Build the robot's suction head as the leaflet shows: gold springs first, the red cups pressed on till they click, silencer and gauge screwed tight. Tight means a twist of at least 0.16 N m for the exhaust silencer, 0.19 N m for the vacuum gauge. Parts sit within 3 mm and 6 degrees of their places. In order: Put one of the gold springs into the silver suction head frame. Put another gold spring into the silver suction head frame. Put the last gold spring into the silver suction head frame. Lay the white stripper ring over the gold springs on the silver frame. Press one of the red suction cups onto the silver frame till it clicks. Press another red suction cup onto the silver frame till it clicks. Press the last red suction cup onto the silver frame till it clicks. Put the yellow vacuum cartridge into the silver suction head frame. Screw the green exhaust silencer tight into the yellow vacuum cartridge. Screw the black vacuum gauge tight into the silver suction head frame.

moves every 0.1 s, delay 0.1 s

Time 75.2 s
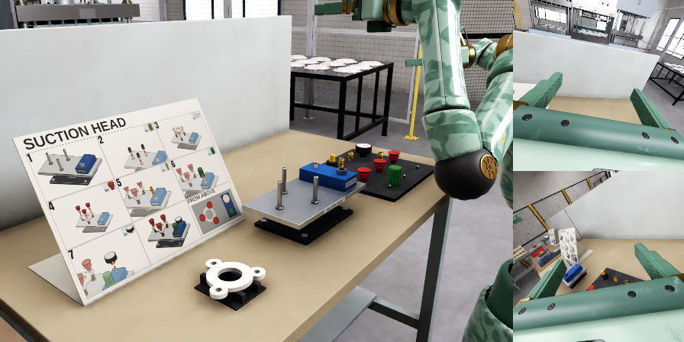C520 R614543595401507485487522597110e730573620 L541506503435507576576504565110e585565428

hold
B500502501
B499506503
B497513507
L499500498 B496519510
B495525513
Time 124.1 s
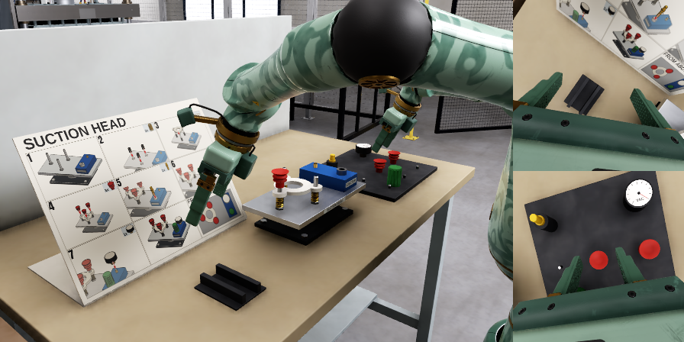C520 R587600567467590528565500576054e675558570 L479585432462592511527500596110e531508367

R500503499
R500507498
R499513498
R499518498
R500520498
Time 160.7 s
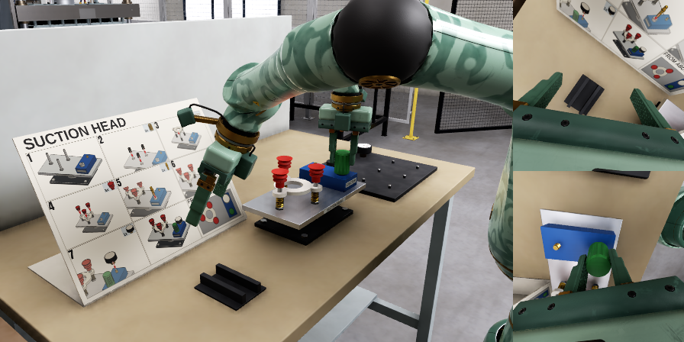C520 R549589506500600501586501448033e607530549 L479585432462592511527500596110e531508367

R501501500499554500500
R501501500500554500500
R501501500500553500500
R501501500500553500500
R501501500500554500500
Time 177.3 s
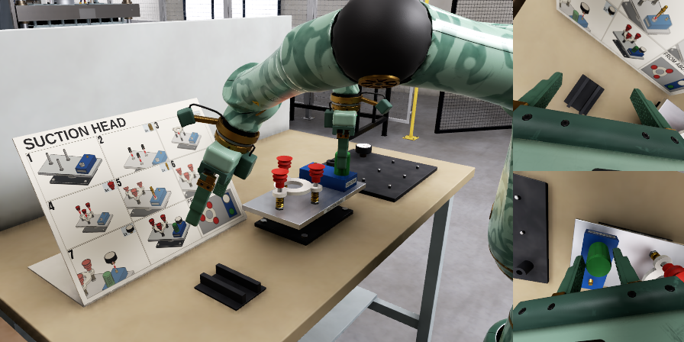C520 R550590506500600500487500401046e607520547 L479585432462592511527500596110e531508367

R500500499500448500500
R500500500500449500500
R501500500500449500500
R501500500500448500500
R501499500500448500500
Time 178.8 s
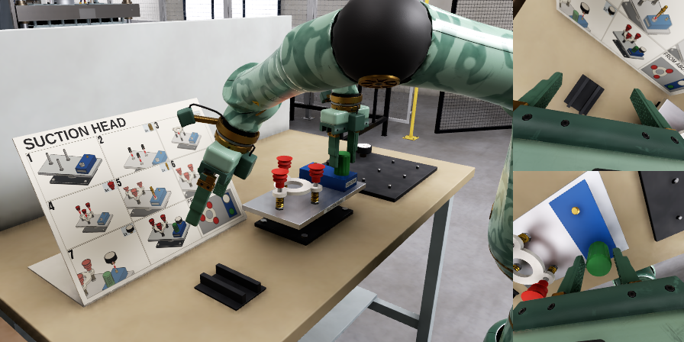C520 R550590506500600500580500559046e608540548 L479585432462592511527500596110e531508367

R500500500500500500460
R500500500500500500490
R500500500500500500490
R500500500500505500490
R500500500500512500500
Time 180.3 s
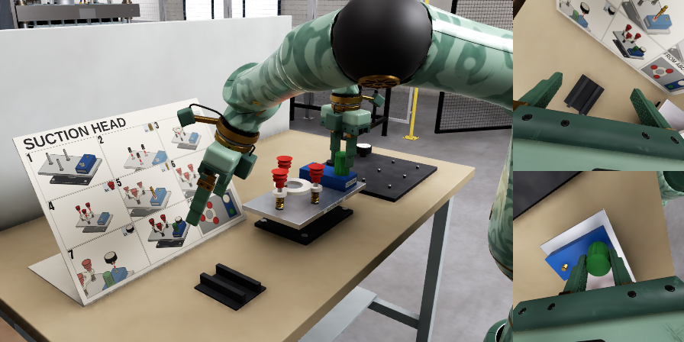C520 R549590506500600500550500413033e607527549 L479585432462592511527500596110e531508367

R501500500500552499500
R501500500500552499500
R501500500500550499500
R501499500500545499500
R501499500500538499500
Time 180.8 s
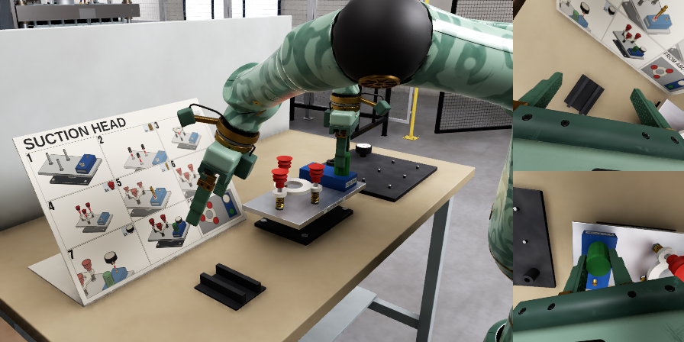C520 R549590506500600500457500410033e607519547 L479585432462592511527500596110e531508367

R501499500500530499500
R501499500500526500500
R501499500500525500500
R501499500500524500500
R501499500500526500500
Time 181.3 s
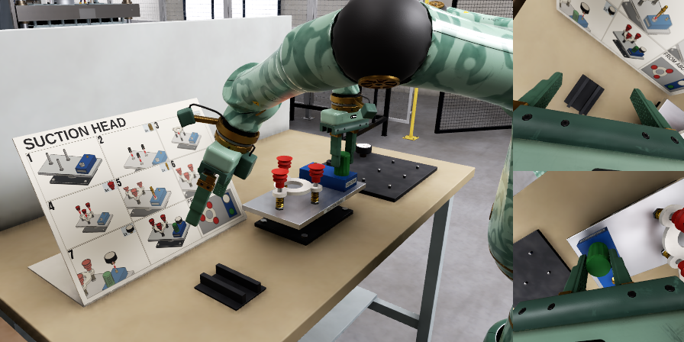C520 R549590506500600500418500442034e606514545 L479585432462592511527500596110e531508367

R501499500500528500500
R500499501501527500500
R500499501501521500500
R501499500500511500500
R501499500500504500500
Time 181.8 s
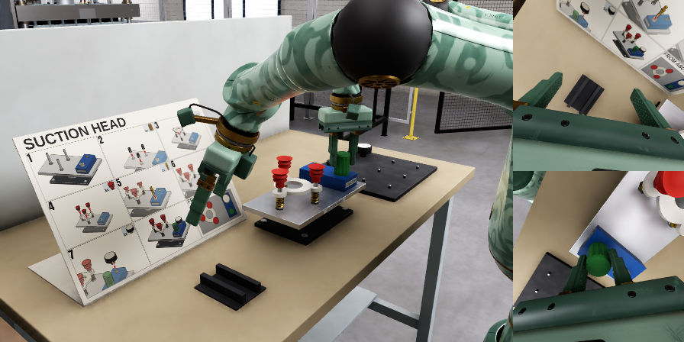C520 R549590506500600500402500479034e606510543 L479585432462592511527500596110e531508367

hold
hold
R501499500500501500514
R501499500500501500513
hold
hold
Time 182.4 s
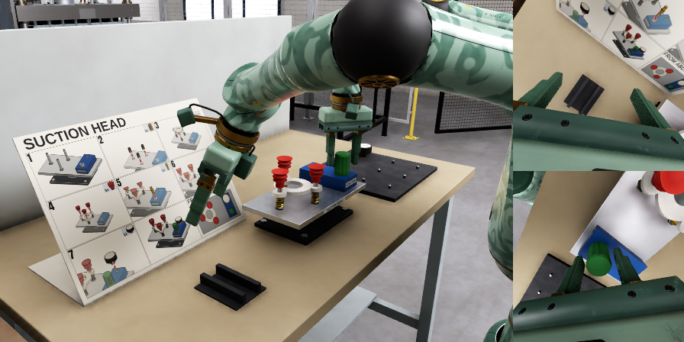C520 R550590506500600500402500481046e606509543 L479585432462592511527500596110e531508367

R500500500
hold
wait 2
R501500500500492500500
R501500499500482500500
R501499500500468500500
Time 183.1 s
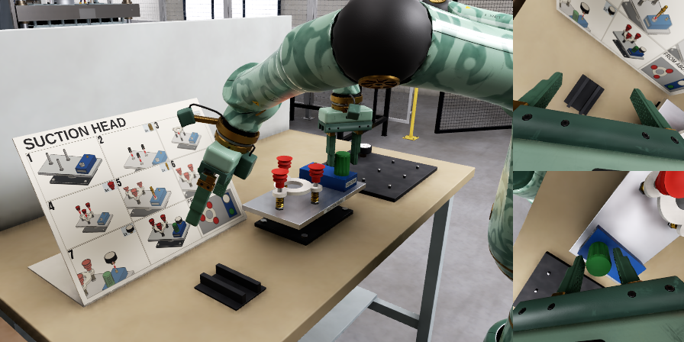C520 R549590506500600500404500473046e606510544 L479585432462592511527500596110e531508367

R500499500500456500500
R500500500500451500500
R500500500500451500500
R500500500500450500500
R501499499500450500500
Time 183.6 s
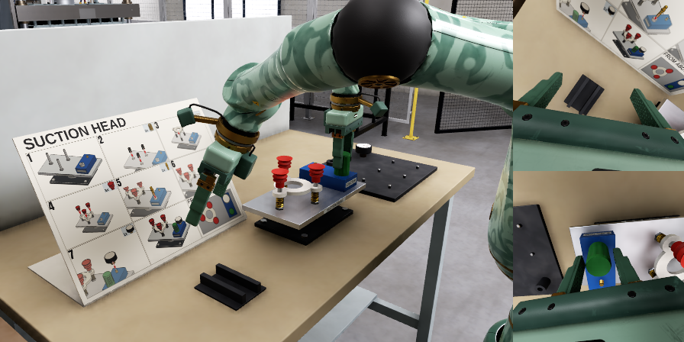C520 R549590506500600500456500410046e606517547 L479585432462592511527500596110e531508367

R501499500500451500500
R501500500500451500500
R500500499500450500500
R500500499500450501500
R500500500500450500500
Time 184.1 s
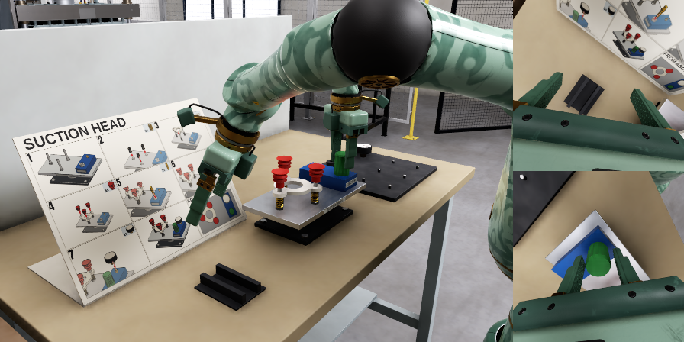C520 R549590506500600500556500417046e607527548 L479585432462592511527500596110e531508367

R501500500500451500500
R501499499500456500500
R500498500500463500500
R500492500500478500500
R501486501500492500500
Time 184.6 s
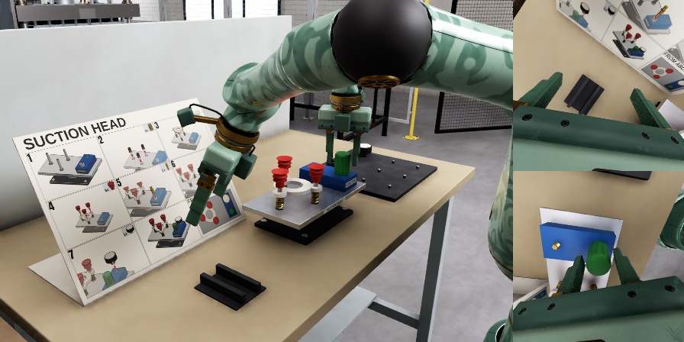C520 R549589506501600500597499474046e607532548 L479585432462592511527500596110e531508367

R504481507500496501500
R506480515500494500500
R510486524500490500500
R513494531500486500500
R514500536500483500500
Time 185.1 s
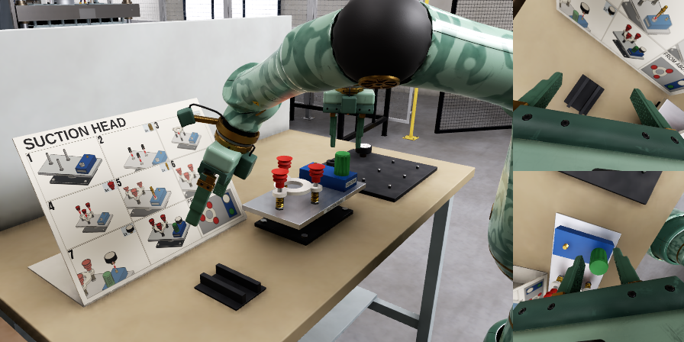C520 R553581514500600500599500488046e611528553 L479585432462592511527500596110e531508367

R515502539500482500520
R516504540500482500500
R516505540500482500500
R515506539500482500500
R515507540501482500500
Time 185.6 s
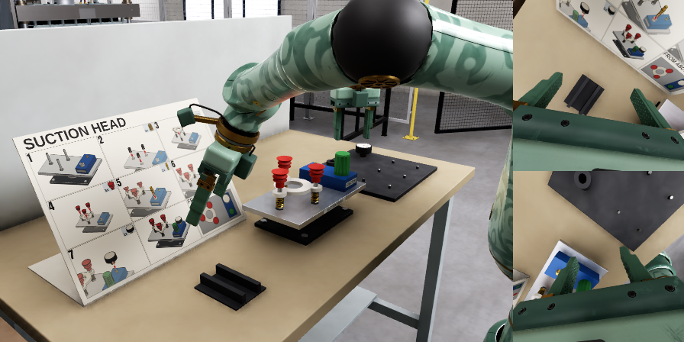C520 R561584538500600499597501525066e628535566 L479585432462592511527500596110e531508367

R516507540501481500500
R516508540500481500500
R515508539500482500500
R515509539501482500500e520514505
R515510540501482500500
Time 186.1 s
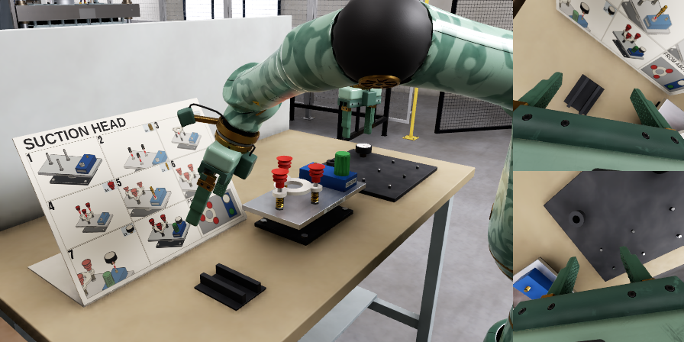C520 R569588560500600500582500557066e640541571 L479585432462592511527500596110e531508367

R516511540500482500500
R516511540500481500500
R515511540501481500500
R515512539501482501500
R515512539501482501500
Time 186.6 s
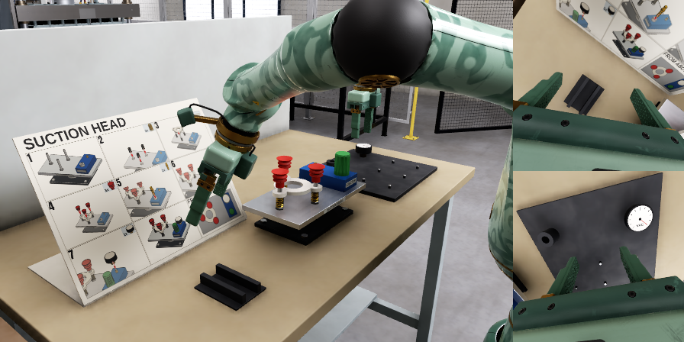C520 R578595582500600500557500582066e649547572 L479585432462592511527500596110e531508367

R514512537501483500500
R513512534501484500500
R510509526500488500500
R506506517500492500500
R503502508501496501500
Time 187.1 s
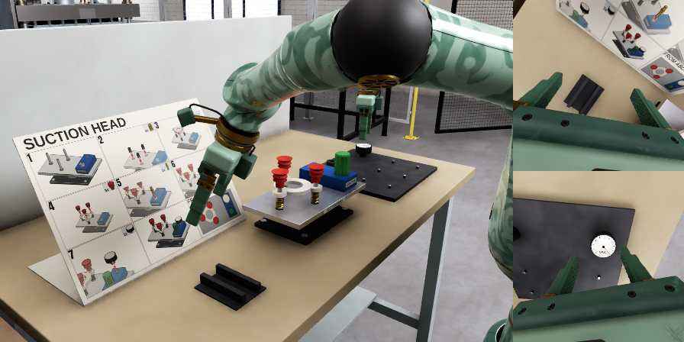C520 R584600598501600499534501594066e650549571 L479585432462592511527500596110e531508367

R501500502
hold
R500499500500500500500
hold
hold
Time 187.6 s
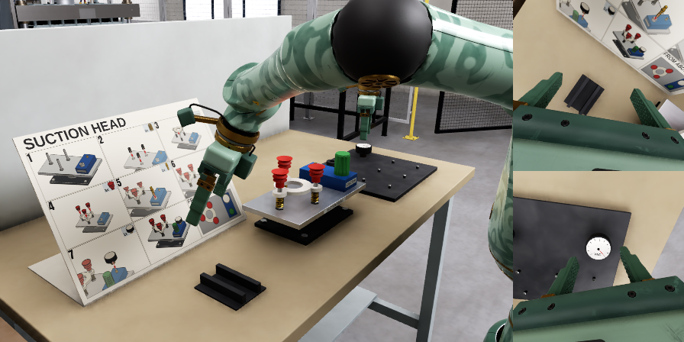C520 R584600599500600500533500594066e651550572 L479585432462592511527500596110e531508367

R500505499
R500511499
R500516500
R500519500
R500520500
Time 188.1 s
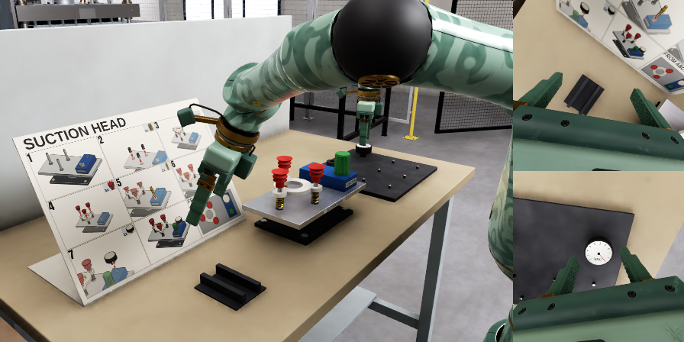C520 R584606599500600500533500594066e650552571 L479585432462592511527500596110e531508367

R501517499
R501511499
R501506500
R500503500
hold
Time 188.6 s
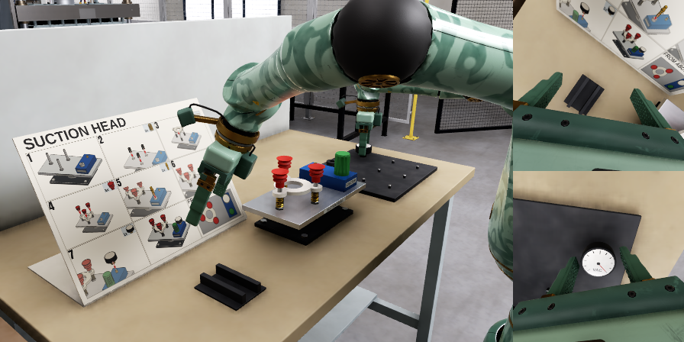C520 R584613599500600500533500594066e650555569 L479585432462592511527500596110e531508367

hold
R500499500500500500460
R501499500500500500460
R500499499500500500460
R500500499500500500490
R500499500500500500490
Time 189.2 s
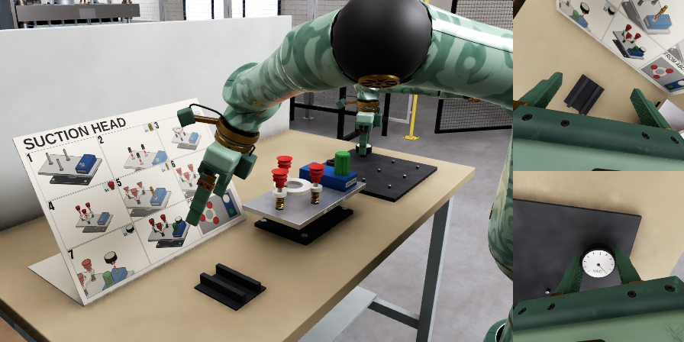C520 R584613599500600500534500594048e650555569 L479585432462592511527500596110e531508367

R501499500500500500490
hold
hold
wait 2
R500493500
R500485499
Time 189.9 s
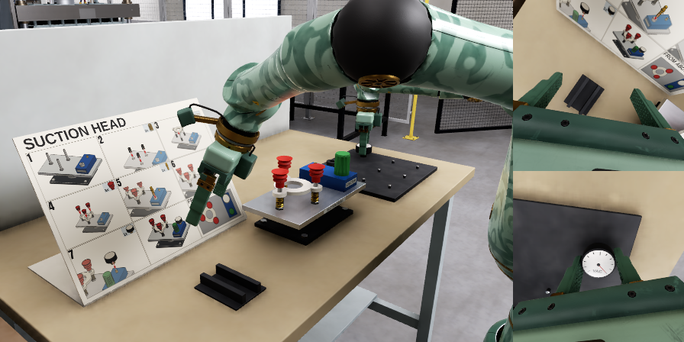C520 R584613599500600500533500594048e650555569 L479585432462592511527500596110e531508367

R499477498
R497471494
R492470486
R487474476
R480479466
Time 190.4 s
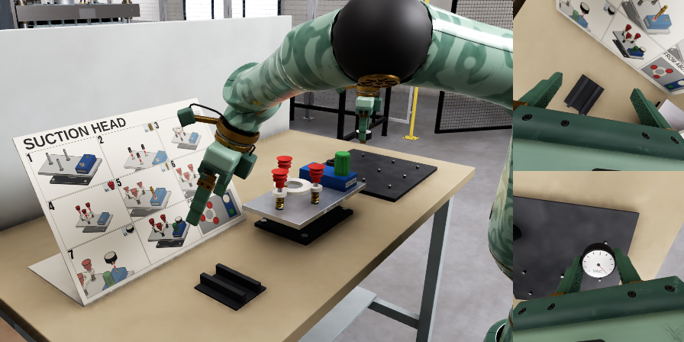C520 R580598593500600500533500594048e649549571 L479585432462592511527500596110e531508367

R475484458
R473487454
R473489453
R472489453
R472491454
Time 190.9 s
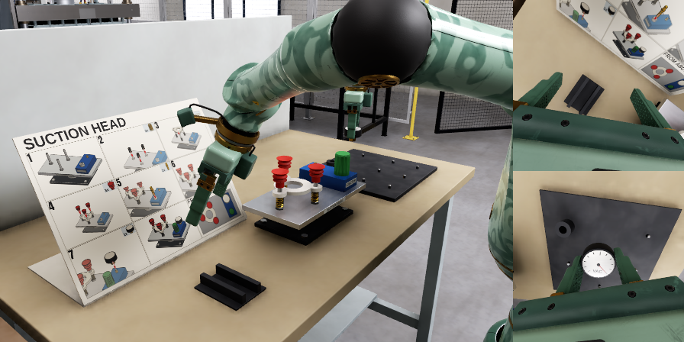C520 R566591568500600500534500594048e637547568 L479585432462592511527500596110e531508367

R472492453
R472492453
R473494453
R473495453500500500500
R472496453
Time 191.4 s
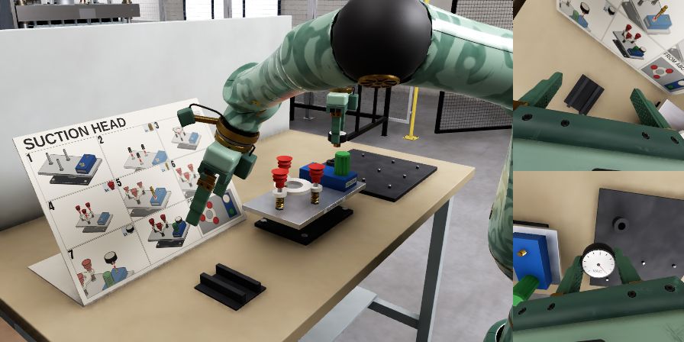C520 R550588542500600500534500594048e620544558 L479585432462592511527500596110e531508367

R472496454
R474498456
R477499460
R482500469
R488500479
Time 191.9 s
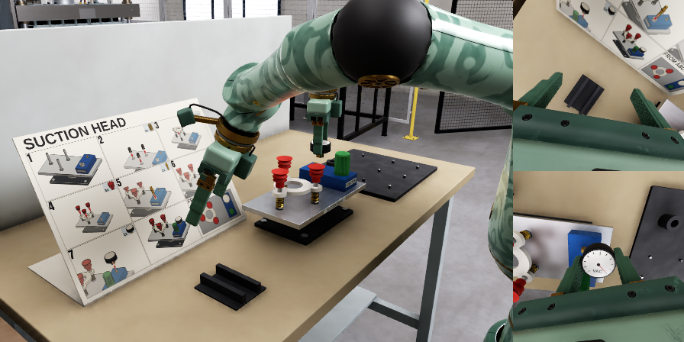C520 R538588521501600500534500594048e607542545 L479585432462592511527500596110e531508367

R494499489
hold
hold
hold
R501502500
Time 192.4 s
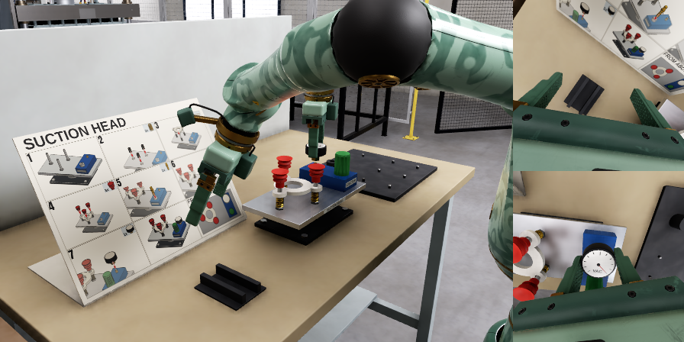C520 R536588517500600500534500594048e603542541 L479585432462592511527500596110e531508367

R501504500
R500503500
R500503500
R501504500
R501505500
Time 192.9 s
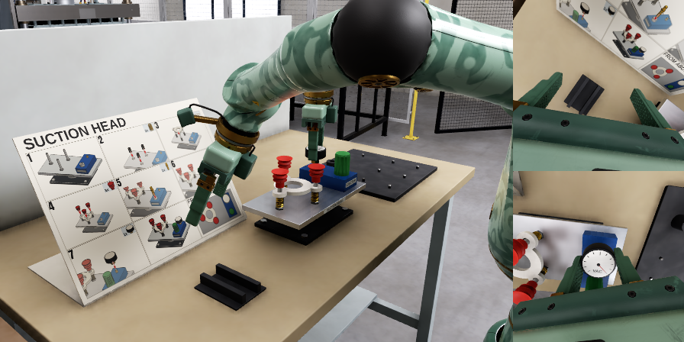C520 R536590517500600500534500594048e604543540 L479585432462592511527500596110e531508367

R501504500
R500502500
R500501501
hold
hold
R500501500500508500500
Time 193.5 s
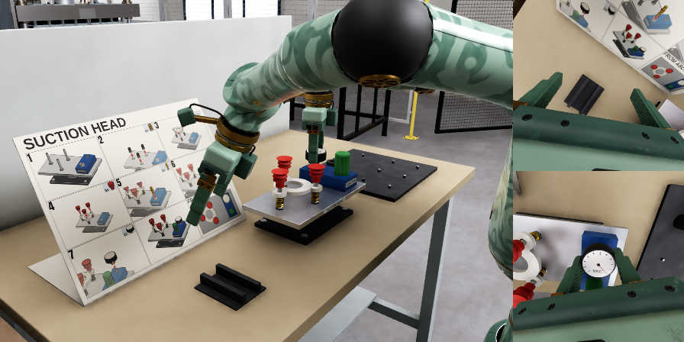C520 R536591517500600500534500594048e604544540 L479585432462592511527500596110e531508367

R501501500500518500500
R501501500500532500500
R501501500500545500500
R501501500500550500500
R501501500500551500500
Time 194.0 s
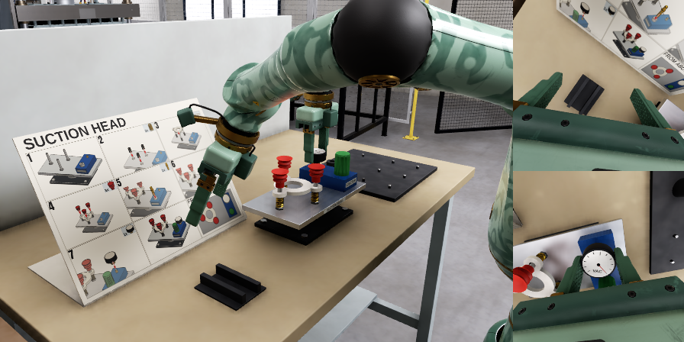C520 R536591517500600500578500562048e604541542 L479585432462592511527500596110e531508367

R501501500500551500500
R501501500500550500500
R501501500500550500500
R501501500500551500500
R501501500500551500500
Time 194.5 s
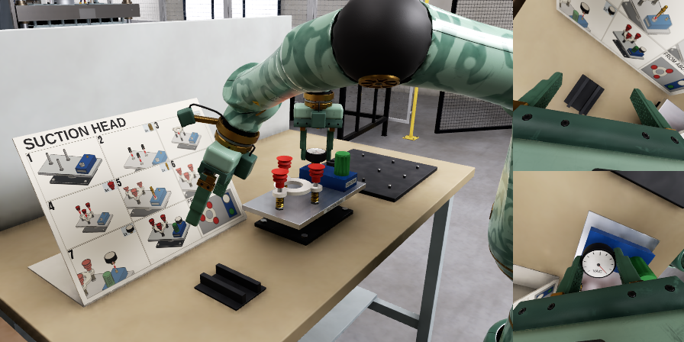C520 R536591517500600500596500472048e603536543 L479585432462592511527500596110e531508367

R501501500500550500500
R501501500500550500500
R501501500500550500500
R501501500500550500500
R501500500500551500500
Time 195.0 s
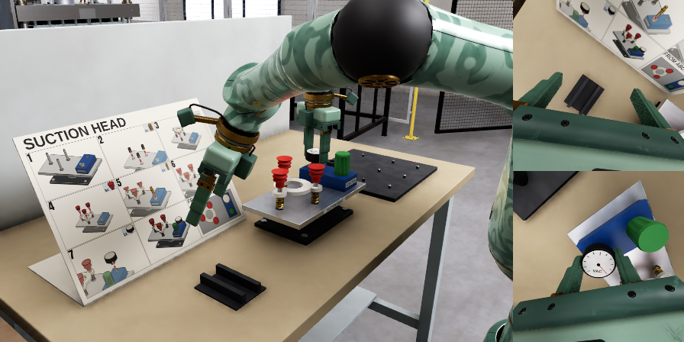C520 R536591517500600500542500409048e603532543 L479585432462592511527500596110e531508367

R501500500499551500500e499487500
R501500500499550500500
R501500501500550500500
R501500501500550500500
R501500501500551500500
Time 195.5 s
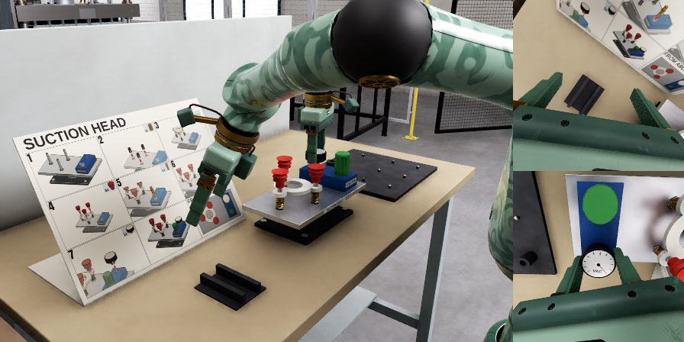C520 R536591517500600500441500419048e602524542 L479585432462592511527500596110e531508367

R501500501500551500500
R501500501500550500500
R501500501500549500500
R501500501500545500500e499487496
R501500501500538500500
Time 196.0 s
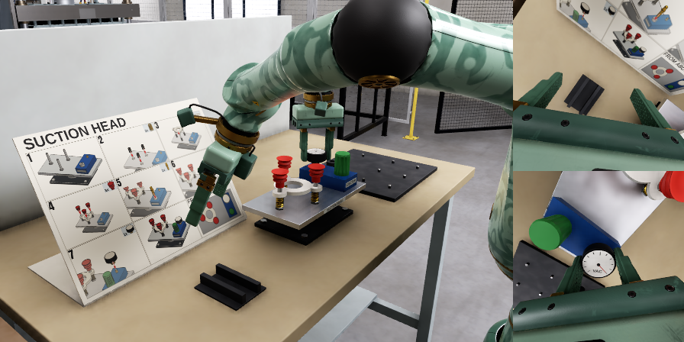C520 R536591517500600500400500500048e602518540 L479585432462592511527500596110e531508367

R501500501500522500500
hold
hold
R501500501500500500514
R501500501500500500512
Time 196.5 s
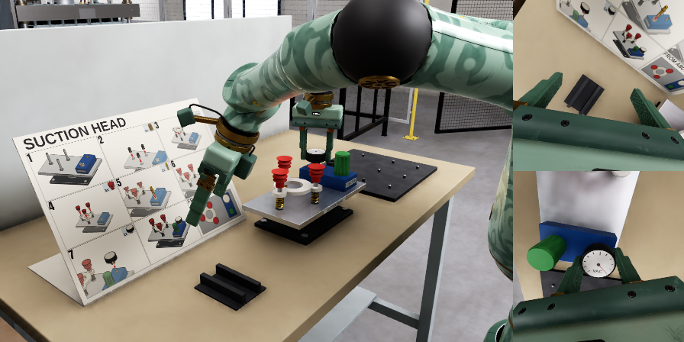C520 R536591517500600500404500527048e602517540 L479585432462592511527500596110e531508367

hold
hold
R500500499500498500500
R500500499500491500500
R500499499500482500500
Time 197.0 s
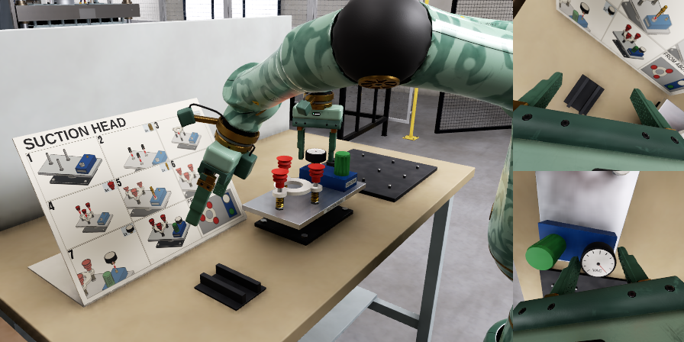C520 R536592517500600500403500525060e602517540 L479585432462592511527500596110e531508367

R500499500500466500500
R501499500500452500500
R501500500500447501500
R500500500500446501500
R500500500500445500500
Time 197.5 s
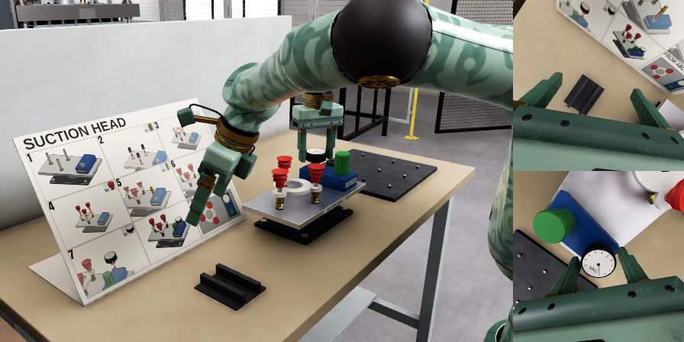C520 R536591517500600500409500459060e602522542 L479585432462592511527500596110e531508367

R501500499500445500500e500509501
R501500499500446500500
R501499500500446500500
R500499500500446500500
R500499500500445500500
